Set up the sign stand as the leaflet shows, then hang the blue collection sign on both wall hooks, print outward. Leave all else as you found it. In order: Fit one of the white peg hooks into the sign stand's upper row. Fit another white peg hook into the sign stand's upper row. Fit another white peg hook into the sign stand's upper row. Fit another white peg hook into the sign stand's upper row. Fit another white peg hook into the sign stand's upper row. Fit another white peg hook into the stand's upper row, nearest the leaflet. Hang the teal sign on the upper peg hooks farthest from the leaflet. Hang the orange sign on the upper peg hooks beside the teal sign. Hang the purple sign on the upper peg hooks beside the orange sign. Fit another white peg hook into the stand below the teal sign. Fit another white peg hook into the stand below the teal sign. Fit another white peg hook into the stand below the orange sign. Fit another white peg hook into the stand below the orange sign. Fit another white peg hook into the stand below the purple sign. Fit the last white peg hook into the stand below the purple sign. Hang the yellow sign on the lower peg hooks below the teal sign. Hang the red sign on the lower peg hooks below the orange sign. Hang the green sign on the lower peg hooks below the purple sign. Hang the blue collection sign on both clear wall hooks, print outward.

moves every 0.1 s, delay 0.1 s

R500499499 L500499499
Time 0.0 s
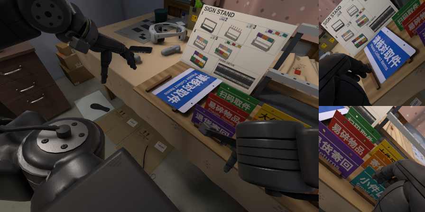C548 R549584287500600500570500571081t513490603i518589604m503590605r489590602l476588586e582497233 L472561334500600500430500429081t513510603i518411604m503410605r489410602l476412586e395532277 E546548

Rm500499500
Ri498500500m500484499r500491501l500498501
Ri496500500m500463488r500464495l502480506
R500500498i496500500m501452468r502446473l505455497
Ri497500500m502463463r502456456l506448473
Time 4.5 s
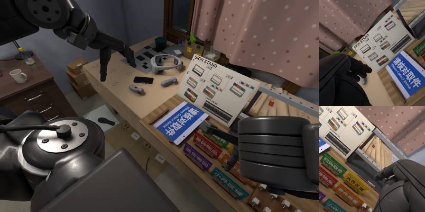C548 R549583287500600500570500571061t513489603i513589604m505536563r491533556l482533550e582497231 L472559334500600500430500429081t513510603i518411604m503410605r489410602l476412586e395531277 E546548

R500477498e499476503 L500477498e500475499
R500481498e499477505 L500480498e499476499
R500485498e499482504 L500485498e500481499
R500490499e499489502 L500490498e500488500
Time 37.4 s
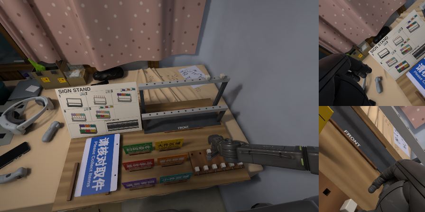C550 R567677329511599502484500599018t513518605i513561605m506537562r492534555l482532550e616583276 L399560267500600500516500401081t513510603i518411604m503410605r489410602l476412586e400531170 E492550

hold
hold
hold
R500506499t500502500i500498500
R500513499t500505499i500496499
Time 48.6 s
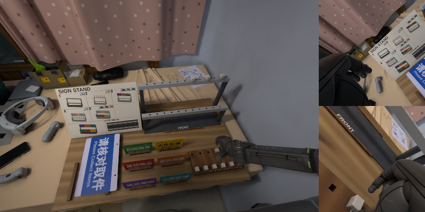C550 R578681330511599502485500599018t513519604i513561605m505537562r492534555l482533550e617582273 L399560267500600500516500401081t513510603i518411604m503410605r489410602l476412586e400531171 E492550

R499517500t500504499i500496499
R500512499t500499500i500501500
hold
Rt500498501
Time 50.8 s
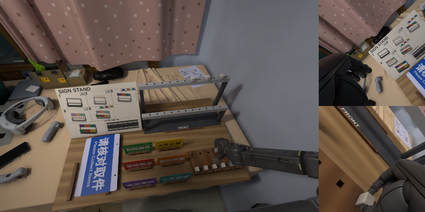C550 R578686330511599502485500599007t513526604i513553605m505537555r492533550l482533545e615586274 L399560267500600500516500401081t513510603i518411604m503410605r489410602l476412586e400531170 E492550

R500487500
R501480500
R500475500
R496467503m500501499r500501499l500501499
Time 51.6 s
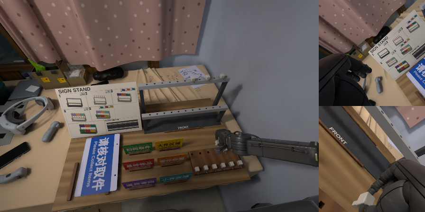C550 R575669333511599502485500599007t513526604i513553605m505538553r492535547l482535543e619577274 L399560267500600500516500401081t513510603i518411604m503410605r489410602l476412586e400531171 E492550

R464456535
R464455535
R464455535
R464455535
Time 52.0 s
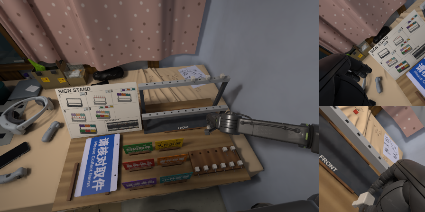C550 R561652346511599502485500599007t513526604i513553605m505538553r492535547l482535543e616575282 L399560267500600500516500401081t513510603i518411604m503410605r489410602l476412586e400531170 E492550

R464455535
R464454536e476491533
R464454535
R464454535
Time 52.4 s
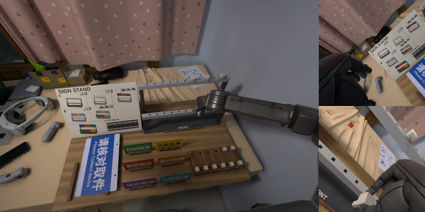C550 R548636359511599501484500599007t513525604i513553605m505538553r492535547l482535543e608573292 L399560267500600500516500401081t513510603i518411604m503410605r489410602l476412586e400531170 E492550

R464455535
R464455535
R464456535
R466459539
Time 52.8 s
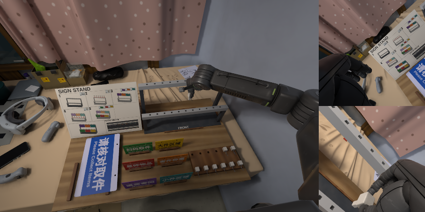C550 R535620372511599501484501599007t513525604i513553605m505538553r492535547l482535543e597570303 L399560266500600500516500401081t513510603i518411604m503410605r489410602l476412586e400531170 E492550

R469465543
R478478546e457488523
R486492544e460492518
R494505533
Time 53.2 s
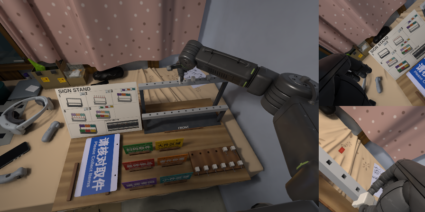C550 R524610387511599501484501599007t513525604i513553605m505538553r492535547l482535543e582565312 L399560266500600500516500401081t513510603i518411604m503410605r489410602l476412586e401531170 E492550

R498511520
R501510509
Rt502512496i501489497r499501499
hold
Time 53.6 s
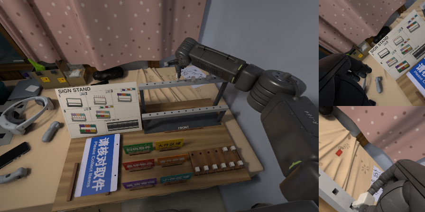C550 R523613394511599501484501599007t513525604i513553605m505538553r492535547l482535543e574565315 L399560266500600500516500401081t513510603i518411604m503410605r489410602l476412586e401531170 E492550

hold
hold
R501500499
R502502498501498500500
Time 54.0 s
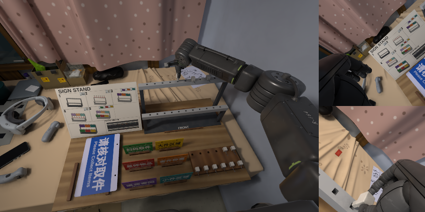C550 R523613394511599502484500599007t513526604i513554606m505538553r491536547l482535542e574566315 L399560266500600500516500401081t513510603i518411604m503410605r489410602l476412586e400531170 E492550

R503503497502497500500
R503504497501497500500
R502503498
R501503499
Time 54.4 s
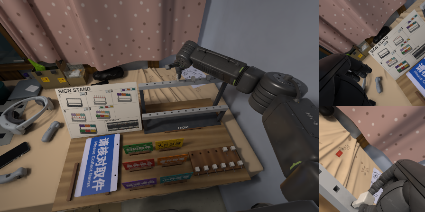C550 R523614394511599503481499598007t513526604i513554606m505538553r491536547l482535542e575566314 L399560266500600500516500401081t513510603i518411604m503410605r489410602l476412586e400531170 E492550

R500504499
hold
hold
hold
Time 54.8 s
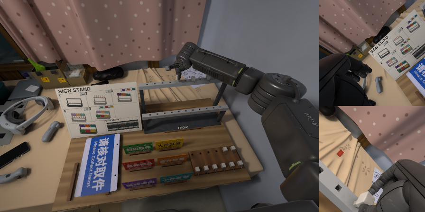C550 R523616394511599503481499598007t513526604i513554606m505538553r491536547l482535542e575567314 L399560266500600500516500401081t513510603i518411604m503410605r489410602l476412586e400531170 E492550

Rt500511497
hold
R501500499
R501503499
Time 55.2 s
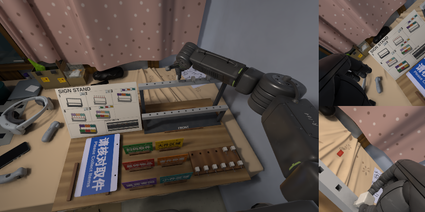C550 R523616394511599503481499598007t513526604i513554605m505538553r491536547l482535542e575567314 L399560266500600500516500401081t513510603i518411604m503410605r489410602l476412586e400531170 E492550

R501507499
R501509499
R501510499t500508498i501491497
Rt500503499i500497499
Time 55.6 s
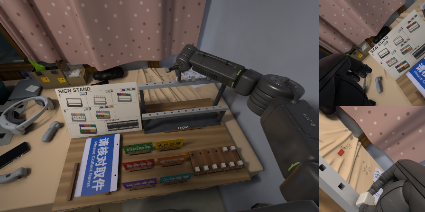C550 R523618394511599503481499598007t513526604i513554605m505538553r491536547l482535542e575568314 L399560266500600500516500401081t513510603i518411604m503410605r489410602l476412586e400531170 E492550

R501503499t500499500i500501500
Rt500499500i500501500
Rt500498500i500502500
Rt500498500i500502500
Rt500494500i500506500m500500501r500499501l500500501
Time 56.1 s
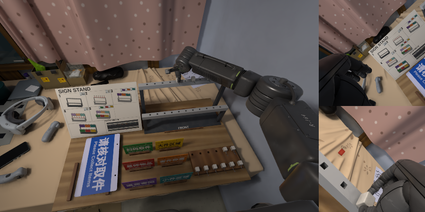C550 R523620394511599503481499598010t512524604i513556605m505538553r491536547l482535542e574569314 L399560266500600500516500401081t513510603i518411604m503410605r489410602l476412586e401531170 E492550

Rt500492500m500499505
Rm500500505r500500504l500499503
Rt500497500i500501500m500500505r500499504l501498505
R501498499t501500500m500500505r500499506
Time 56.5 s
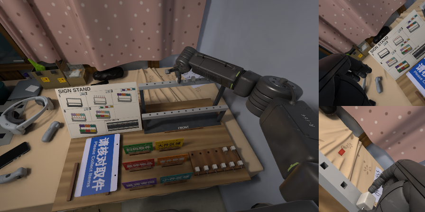C550 R523620394511599503481499598019t512517604i512561606m505537556r491535548l481535544e574569314 L399560266500600500516500401081t513510603i518411604m503410605r489410602l476412586e400531170 E492550

R501491499t500501500m500500502l500500502
R502483497m500500502r500500504l500500501
R503477486m500500501r500500502l500500501
R506477472l501499502
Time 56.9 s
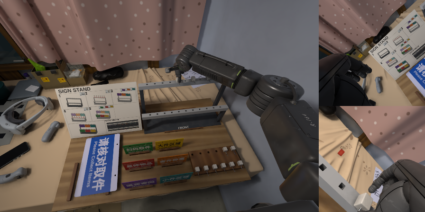C550 R523618394511599503481499598020t513517604i513562606m505537560r491534554l482534548e575568314 L399560266500600500516500401081t513510603i518411604m503410605r489410602l476412586e400531170 E492550

R512488457m500500501e537496486
R520503449m500500501e543501480
R530520450e545505475
R537531456
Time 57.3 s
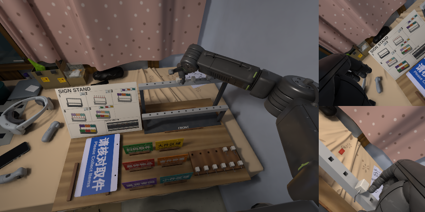C550 R527613382511599504481498598019t512517604i513562606m505537561r491534555l482533550e587566310 L399560266500600500516500401081t513510603i518411604m503410605r489410602l476412586e401531170 E492550

R542538462
R543540465
R543540465499501500500
R543540465499501500500
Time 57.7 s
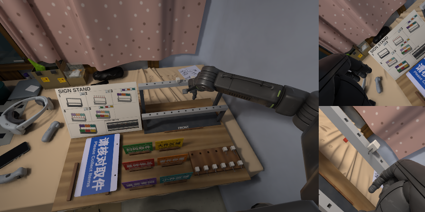C550 R538622370511599504481498598019t512517604i513562606m505537562r491534555l482533550e601570300 L399559266500600500516500401081t513510603i518411604m503410605r489410602l476412586e400531170 E492550

R543540465
R543539465499501500500
R542539465
R542539466
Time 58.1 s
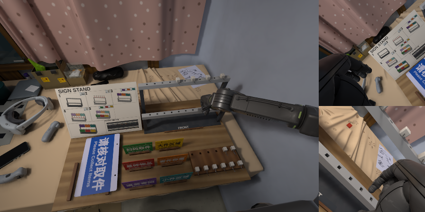C550 R556639357511599503482499598019t512517604i513562606m505537562r491534555l482533550e612572288 L399559266500600500516500401081t513510603i518411604m503410605r489410602l476412586e400531170 E492550

R542539466
R543539466499501500500
R543539465
R542538466
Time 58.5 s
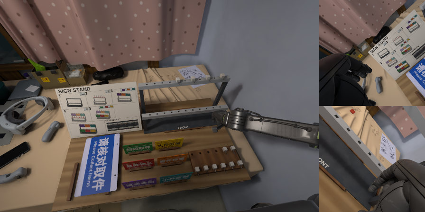C550 R569651347511599503483499599019t512517604i513562606m505537562r491534555l482533550e619572277 L399559267500600500516500401081t513510603i518411604m503410605r489410602l476412586e400531170 E492550

R537536470
R531535474
R523535481e499508496
R516535486
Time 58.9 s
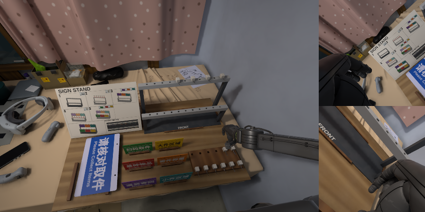C550 R584666335511599502484500599019t512517604i513562606m505537562r491534555l482533550e622572271 L399559267500600500516500401081t513510603i518411604m503410605r489410602l476412586e400531171 E492550

R509531492
R504525496
R501515498
R500507499
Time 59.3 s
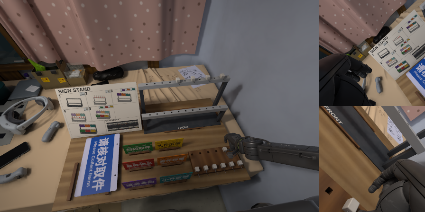C550 R589677332511599502484500599019t512517604i513562606m505537562r491534555l482533550e620577271 L399560267500600500516500401081t513510603i518411604m503410605r489410602l476412586e400531170 E492550

hold
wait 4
R499499500
hold
R499500500
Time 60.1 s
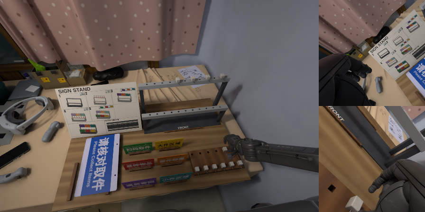C550 R589679332511599502484500599019t512517604i513562606m505537562r491534555l482533550e620578271 L399560267500600500516500401081t513510603i518411604m503410605r489410602l476412586e400531170 E492550

R499500500
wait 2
R500506499t500502500i500498500
R500513499t500504499i500495499
R501518499t500502500i500498500
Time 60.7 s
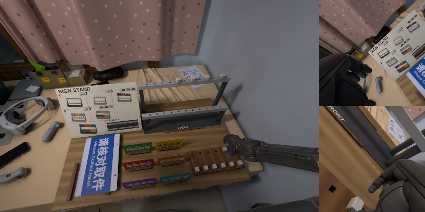C550 R589680332511599502484500599019t512518604i513561606m505537562r491534555l482533550e619579272 L399560267500600500516500401081t513510603i518411604m503410605r489410602l476412586e400531170 E492550

R501518499t500503500i500496500
R501512499t501506499i501493499m500500499r500500498l500500499
Rt500499500i500501500m500500501r501500500l500500501
R500501499i500503500
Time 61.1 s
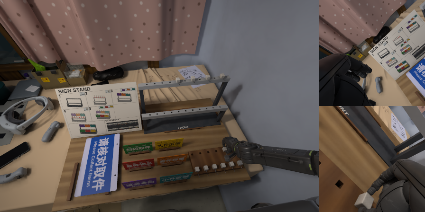C550 R589686332511599502484500599010t513523604i513555605m505537561r491534555l482533549e617583272 L399560267500600500516500401081t513510603i518411604m503410605r489410602l476412586e400531170 E492550

Rt499499501i499502501r500500501l500500501
Rt500503501i500501500
hold
Rt500505500
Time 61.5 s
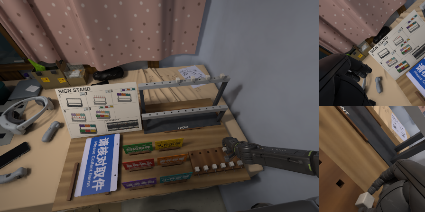C550 R589686332511599502484500599014t512521604i513558606m505537562r492534555l482533550e617584272 L399560267500600500516500401081t513510603i518411604m503410605r489410602l476412586e400531171 E492550

Rt500506500
hold
Rt500501500
Rt500505498i500495499m500500499l500500499
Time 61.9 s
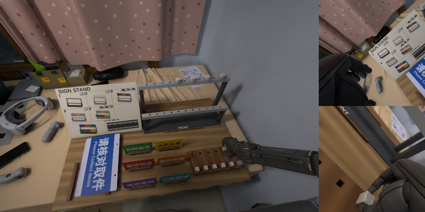C550 R589686332511599502484500599009t513526605i513558605m505537563r492534555l482533550e617584272 L399560267500600500516500401081t513510603i518411604m503410605r489410602l476412586e400531171 E492550

Rt501509497i501491498m500500497r500500498l501500498
Rt501512496i501489497
Rm500500497r500500497l501500498
Rt501512496m500500497l501500498
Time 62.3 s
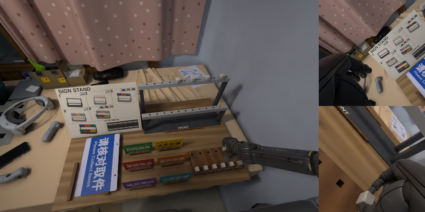C550 R589686332511599502484500599007t513527604i513556605m505537560r492534554l482533549e617584272 L399560267500600500516500401081t513510603i518411604m503410605r489410602l476412586e400531171 E492550

Rr500500498
Rm500500497r500500498l500500498
Rr500500498l500500498
hold
R500499500m500500498r500500498l500500498
R500494500
R500487500
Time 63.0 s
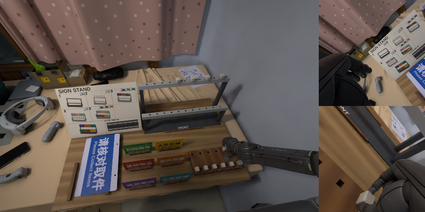C550 R589686332511599502484500599006t513528604i513556605m506537555r492534550l482533545e617584272 L399560267500600500516500401081t513510603i518411604m503410605r489410602l476412586e400531171 E492550

R500479500t501511497m500501498r500501498l500501499
R499473500
R492465504
R484459509
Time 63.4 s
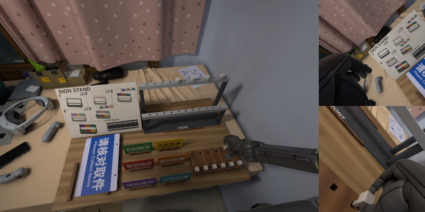C550 R589680332511599502484500599006t513528604i513556605m506538553r492534548l482533543e619579271 L399560267500600500516500401081t513510603i518411604m503410605r489410602l476412586e400531170 E492550

R470458516
R459459523i502490498r499501499l500501500e496491516
R452461527
R450461528
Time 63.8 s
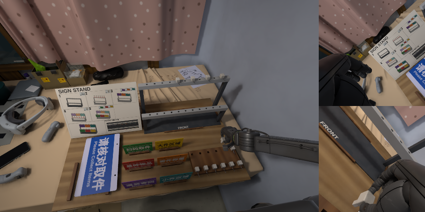C550 R580666337511599502484500599006t513528604i513556605m506538553r492535547l482534543e621574273 L399560267500600500516500401081t513510603i518411604m503410605r489410602l476412586e400531171 E492550

R450461528
R450460528500500501500
R450461528
R450460528
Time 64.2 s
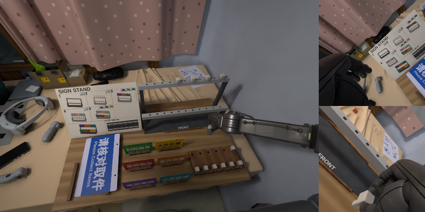C550 R562652347511599502484500599006t513528604i514556605m506538553r491535547l482535543e616574282 L399560267500600500516500401081t513510603i518411604m503410605r489410602l476412586e400531170 E492550

R449461528e471500536
R450460528e468497537
R450461528e465495537
R450460528
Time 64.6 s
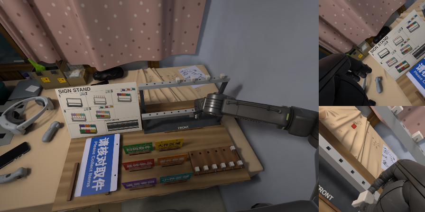C550 R544638357510599501484500599006t513528604i514556605m506538553r491535547l482535543e606575294 L399560267500600500516500401081t513510603i518411604m503410605r489410602l476412586e400531170 E492550

R450460528
R450460527
R450460527e454483532
R450461528e451470532
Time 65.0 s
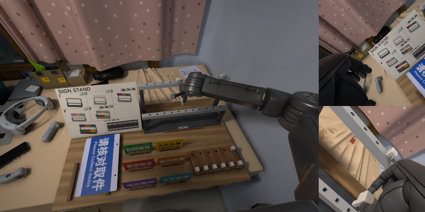C550 R526625366510599501484500599006t513528604i514556605m506538553r491535547l482535543e592572306 L399560266500600500516500401081t513510603i518411604m503410605r489410602l476412586e400531170 E492550

R453463532e449466529
R457467537e447473523
R469479542e450486516
R481492544e455496510
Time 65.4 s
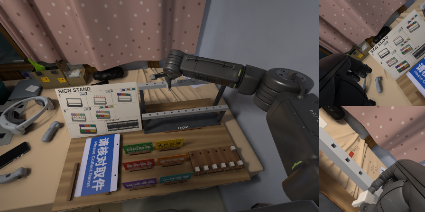C550 R509612378511599501484501599006t513528604i514556605m506538553r491535547l482535543e574562315 L399560266500600500516500401081t513510603i518411604m503410605r489410602l476412586e400531170 E492550

R492505534e466503506
R498511522e479505502
R501510509
hold
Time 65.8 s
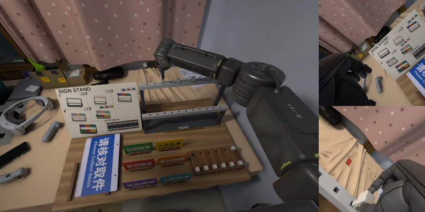C550 R503611389510599500484501599006t513528604i514556605m506538553r491535547l482535543e561562318 L399560266500600500516500401081t513510603i518411604m503410605r489410602l476412586e401531170 E492550

hold
hold
hold
R502500500
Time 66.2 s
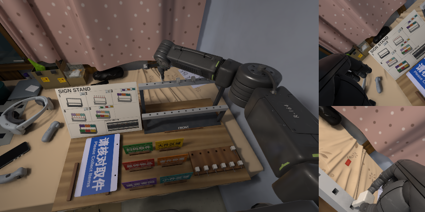C550 R503613391510599502484500599006t513528604i514556605m506538553r491535547l482535543e560562318 L399559266500600500516500401081t513510603i518411604m503410605r489410602l476412586e401531170 E492550

hold
R503501498501501500500
R503502496504502500500
R504503495505503500500
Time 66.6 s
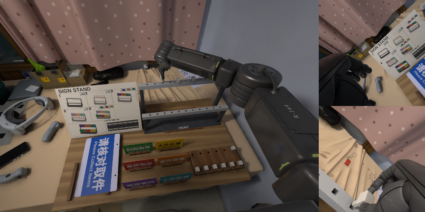C550 R503613391510599502484499599006t513528604i514556605m506538553r491535547l482535543e560562318 L399560266500600500516500401081t513510603i518411604m503410605r489410602l476412586e401531170 E492550

R503503496504502500500
R502503498
R501504499
Rt502510497r500501500
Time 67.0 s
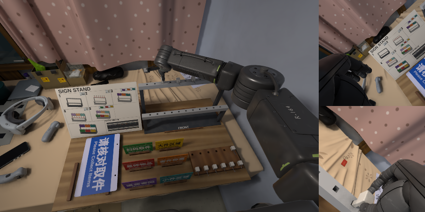C550 R504615390510599506487495599006t513528604i514556605m506538553r491535547l482535543e562563318 L399560266500600500516500401081t513510603i518411604m503410605r489410602l476412586e401531170 E492550

R501502499
hold
hold
hold
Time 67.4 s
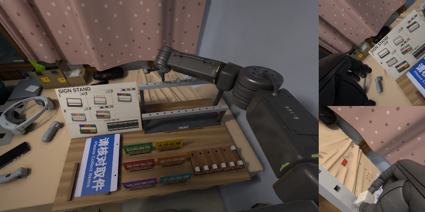C550 R504615390510599506487495599006t513528604i514556605m506538553r491536547l482535543e562564317 L399560266500600500516500401081t513510603i518411604m503410605r489410602l476412586e401531170 E492550

hold
hold
R503499499
R503499498
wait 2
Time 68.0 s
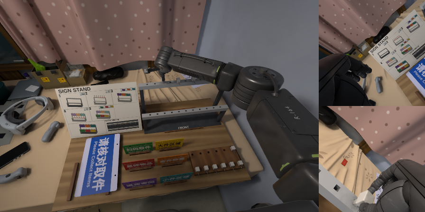C550 R504615390510599506487495599006t513528604i514556605m506538553r491536547l482535543e562564317 L399560266500600500516500401081t513510603i518411604m503410605r489410602l476412586e401531170 E492550

hold
R502503499
R502507499
R501510499
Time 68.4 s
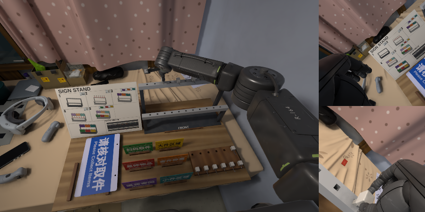C550 R504616390510599506487495599006t513528604i514556605m506538553r491536547l482535543e563564317 L399560266500600500516500401081t513510603i518411604m503410605r489410602l476412586e401531170 E492550

R501510499t501507498i501492498
R501507499t500503499i500497499
Rt500499500i500501500
Rt500499500i500501500
